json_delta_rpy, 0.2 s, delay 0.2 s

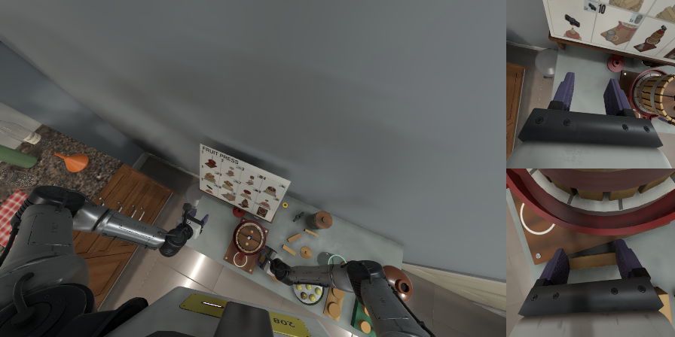R 124 -61 35, 23 57 -79, 93 -37 0, 75. L 242 259 241, 63 -13 -77, -21 -98 0, 50. Base. Head 11 69. Camera 215 11 1023, 36 7 -93, 19 -98 0

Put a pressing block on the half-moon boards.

{"right": {"position": {"x": -2.8, "y": -7.1, "z": 25.8}, "grip": 0.69}}
